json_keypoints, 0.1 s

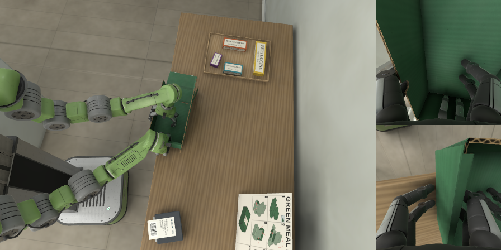R 551 142 817, 14 21 -97, 20 95 23, 15, tips 19 -15 143, 18 16 143, -18 16 143, -18 -15 144. L 539 274 829, -21 -9 -97, 96 -23 -18, 91, tips 19 53 146, 18 -54 147, -18 -54 146, -18 54 147. Base. Camera 639 -213 2089, 2 34 -94, 100 -2 1
{"right": {"points": [534.4, 117.6, 933.6, 547.5, 125.7, 813.3, 554.6, 159.0, 821.4], "thumb": [18.6, -14.6, 143.3], "index": [18.4, 16.4, 143.1], "middle": [-18.4, 16.2, 143.5], "ring": [-18.4, -14.8, 143.8]}, "left": {"points": [563.5, 283.8, 946.2, 591.8, 260.9, 819.2, 485.9, 286.2, 839.3], "thumb": [18.5, 52.8, 146.5], "index": [18.4, -54.0, 146.6], "middle": [-18.4, -54.3, 146.5], "ring": [-18.4, 54.2, 146.7]}, "base": [0.0, 0.0, 0.000]}

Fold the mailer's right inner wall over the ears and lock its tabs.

{"right": {"points": [536.4, 115.4, 965.8, 550.1, 127.1, 846.0, 557.0, 159.1, 854.7], "thumb": [18.7, -15.8, 143.9], "index": [18.4, 15.2, 143.2], "middle": [-18.4, 16.1, 143.9], "ring": [-18.4, -15.9, 144.2]}, "left": {"points": [567.0, 284.2, 927.5, 593.9, 258.2, 797.3, 475.4, 287.2, 827.7], "thumb": [19.3, 68.6, 145.1], "index": [18.4, -54.2, 146.3], "middle": [-18.4, -53.6, 146.1], "ring": [-18.4, 54.7, 146.7]}, "base": [0.1, 0.1, 0.000]}
